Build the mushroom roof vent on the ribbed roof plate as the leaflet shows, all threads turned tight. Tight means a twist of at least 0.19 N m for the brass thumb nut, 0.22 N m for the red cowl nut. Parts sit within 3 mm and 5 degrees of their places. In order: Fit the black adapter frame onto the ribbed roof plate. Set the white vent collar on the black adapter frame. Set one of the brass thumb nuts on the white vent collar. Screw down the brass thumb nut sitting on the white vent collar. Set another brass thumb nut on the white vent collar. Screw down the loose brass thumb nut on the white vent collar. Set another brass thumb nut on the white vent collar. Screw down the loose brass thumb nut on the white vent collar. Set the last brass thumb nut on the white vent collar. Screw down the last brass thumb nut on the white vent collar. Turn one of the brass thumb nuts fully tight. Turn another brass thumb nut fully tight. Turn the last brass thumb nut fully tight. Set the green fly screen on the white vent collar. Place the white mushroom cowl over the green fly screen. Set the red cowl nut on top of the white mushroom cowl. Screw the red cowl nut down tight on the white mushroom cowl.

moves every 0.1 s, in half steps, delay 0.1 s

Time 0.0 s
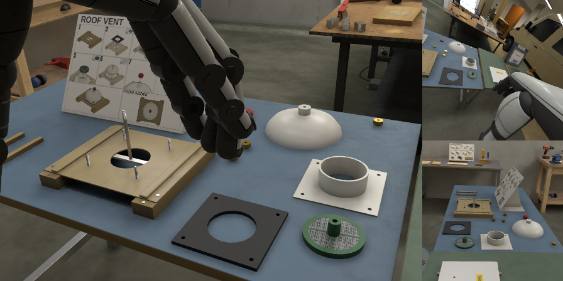C528 R475538318500600500589500545136t521485675i530648677m506649678r482650673l460647646e353472337

hold
Ri499500500m500498500
Ri497500500m500473498r500485502l500497502
Ri494500500m501437479r501441491l502469509
Ri493500499m502423446r502417458l509424494
Rm503446439r503431425l510414454
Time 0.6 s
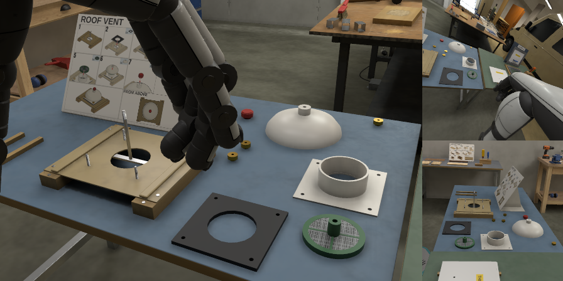C528 R475538318500600500589500545118t521484675i525648677m506599666r483606670l462625654e353472337

Rm502478458r502469435l506447436
Rl501487452
R500500500m500499491r501500492l499502479
Ri500501500m500500493r501500497l501501492
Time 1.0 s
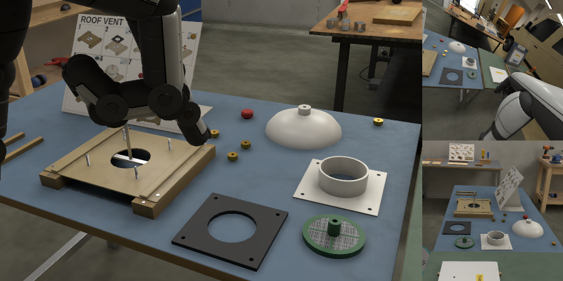C528 R475538318500600500589500545097t521484675i522643678m509562612r485557596l469555591e353472337

R502514515500496500500t500506501i500496500
R508536538500492500500t500511501i500490500l501500498
R515558558500488500500t500513501i500488500
R518570568501484498500t500513500i500489499
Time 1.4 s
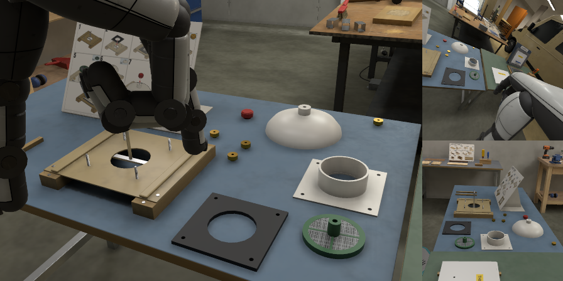C528 R476543324500600500587500549084t522493676i522635678m509562605r486557594l470555585e353472337

R519574572501484498500t500512500i500488500
R520576574501484498500t500512500i500488500
R520576576502482499500t500513500i500487499
R518576576503482497500t500512500i500488493
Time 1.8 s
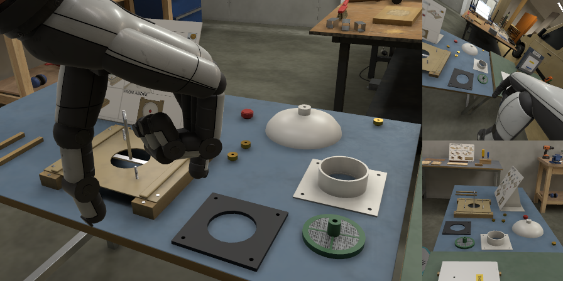C528 R481559339500600500581500559061t522509677i522620678m509562605r486557594l470555585e358472335

R518576574503484497500t500510499i500488486
R518576576503484497500t500509494i501489481
R520576574501484496500t500510486i500496491
R518574574501484496500t501509483i501497493
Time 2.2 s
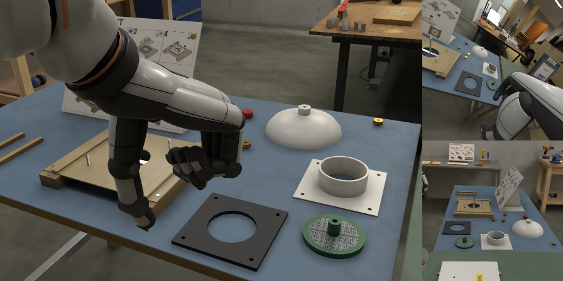C528 R485576355500600500572500569038t522523673i523602660m509562605r486557594l470555585e368472334

R518576576503484497500t500503491
R518576574503484497500t501504491
R521574573503484497500t500505499i500497500m500500499r500501499l501500498
R520574574503484497500t500501497i500501500m500500501r499500500l501500500
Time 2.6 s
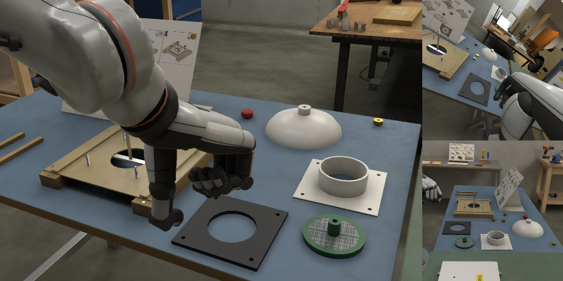C528 R489593372500600500563499578029t523531657i523601656m509562605r486557594l470555585e382474336

R518574574503484497500t500501501i501497499m500500499l500500499
R518576574503484497500t501499497i500501500m500500501r500500501l500500501
R518574568503484497500
R517568559503486497500
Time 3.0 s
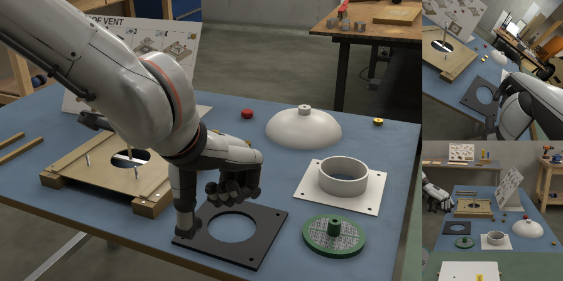C528 R493609388501600501553499585027t523532656i524599656m509562605r486557594l470555585e398480341

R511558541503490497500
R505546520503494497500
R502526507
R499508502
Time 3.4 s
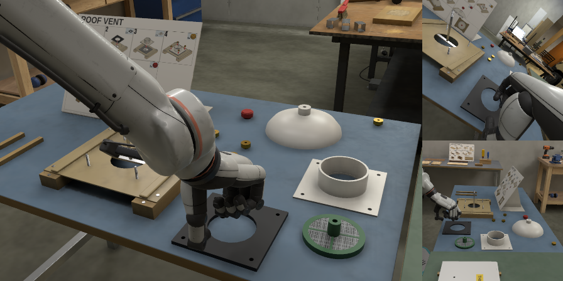C528 R495621395501600502547498588028t524532655i523600657m509562606r486557594l470555585e409487345

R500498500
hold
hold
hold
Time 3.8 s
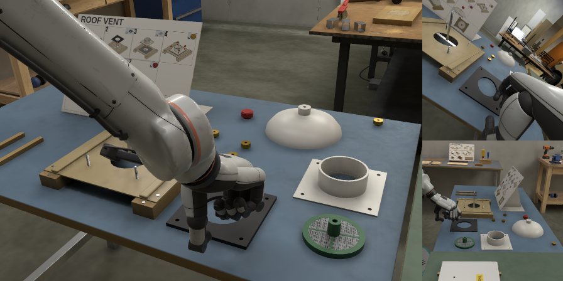C528 R495622395502600502547497588028t524532655i523600657m509562606r486557594l470555585e410488346

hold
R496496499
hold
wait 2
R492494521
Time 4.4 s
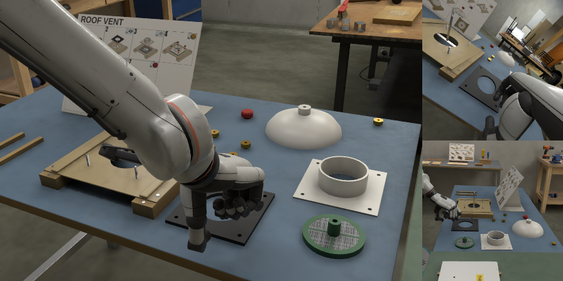C528 R495622395502600502547497588028t524532655i523600657m509562606r486557594l470555585e410488345

R484488543500498500500
R480488557
R480496555500498500500
R485510537
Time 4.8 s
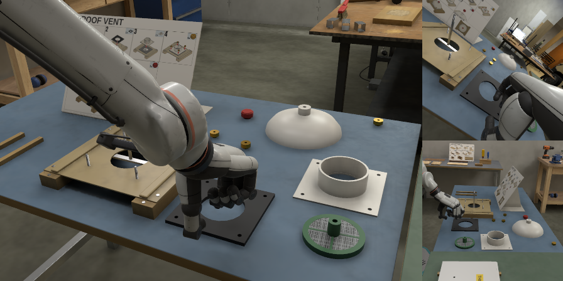C528 R492620403502600502546497588028t524532655i523600657m509562606r486557594l470555585e408487348

R491520516
R497516503
R498504499
hold
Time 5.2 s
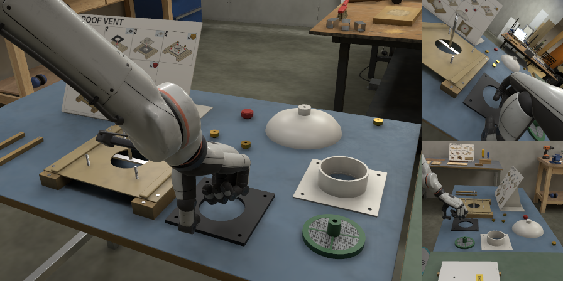C528 R490623409501600502546497589028t524532655i523600657m509562606r486557594l470555585e409488351

hold
R498520499
R498540501
R498544501
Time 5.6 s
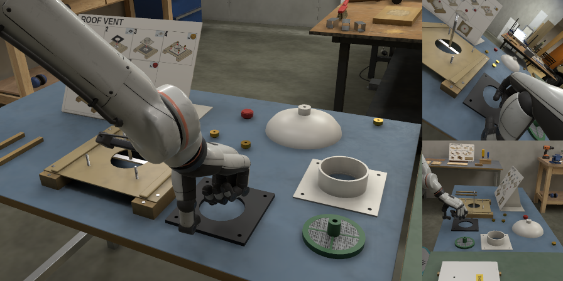C528 R490625409501600503546497589028t524532655i523600657m509562606r486557594l470555585e410489351

R498530499500500500500
R496514499
hold
hold
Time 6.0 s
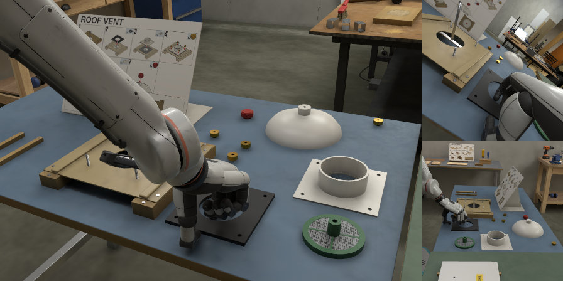C528 R490632409501600502546498589028t524532655i523600657m509562606r486557594l470555585e414492353

hold
R501498498t500506500i500497500
Rt501508500i501495500
Ri501495500
Ri501495500
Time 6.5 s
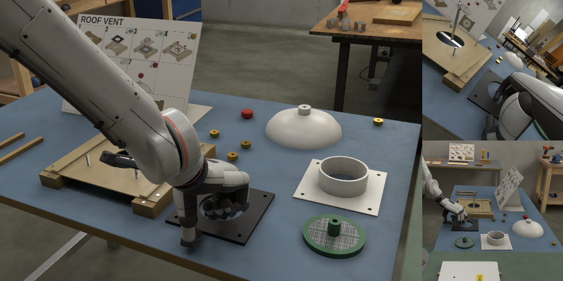C528 R490632409501600502546497589022t524537655i524598657m509562606r486557594l470555585e414492353

Ri500495500
Rt500501500i500499500
R498500499t500497500i500499500
Rt500503498i501495497m500500498r500500498l500500498
R498502499t500508497i501490496m500499495r500500496l501500496
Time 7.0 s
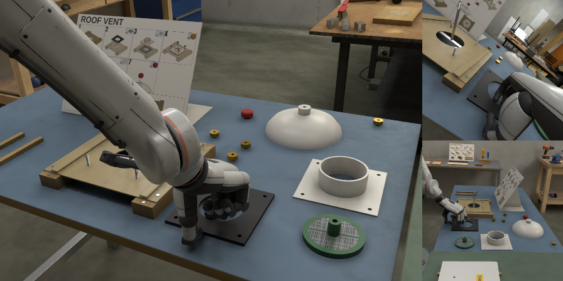C528 R490632409501600502546497589017t524539655i524594657m509562606r486557594l470555585e414492353

Rt501512495i502487494r500500496l501501496
Rt501511496i502489496m500500495r500500496l501501496
R499500498t501513496i502487496m500500495r500500496l501501496
Rr500500496
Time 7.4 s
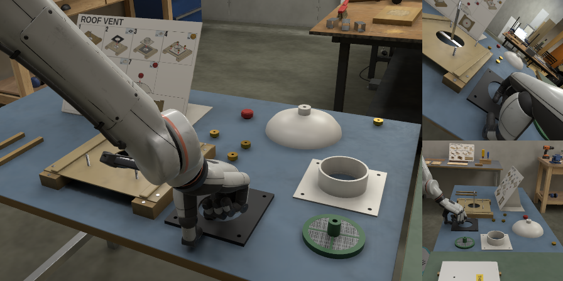C528 R490632409501600502546497589015t524540654i525591655m509561600r486557589l470556581e414492353

Rm500500496r500501496l500501497
Rm500500496r500501496l500501497
Rm500500496r499501496l500501497
Rm500501496r499501496l500501497
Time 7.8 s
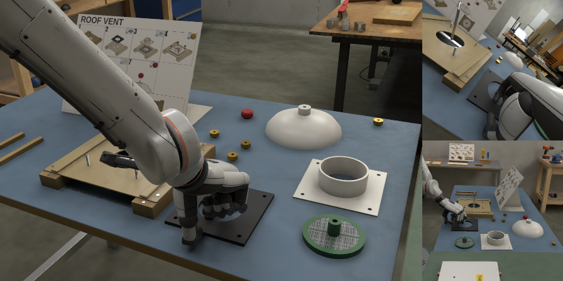C528 R490632409501600502546497589015t524540654i525591656m509561595r486558584l470557576e414492353

hold
Rm500502498r500502498l500501498
R498496499
R498488499m500502498r500502499l500501499
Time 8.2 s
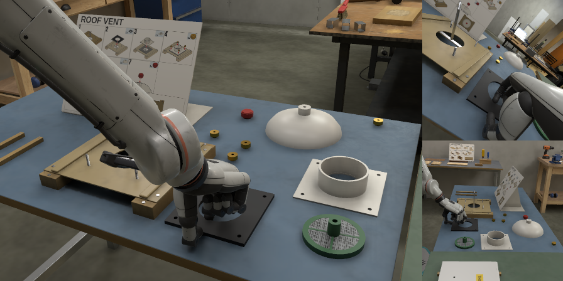C528 R490632409501600502546497589016t524540655i525591656m509563591r486559581l469559573e414492353

R498476499
R492458498
R486446498500496500500
R469442499502490501500
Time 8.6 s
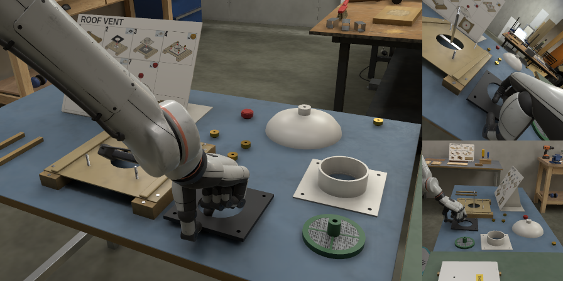C528 R490628409501600502546497589016t524540655i524591657m509565589r486560580l469560572e411490352

R450446500502482501500
R434454500500478500500
R425462501500478500500
R416466503502476501500i503486492r499501499
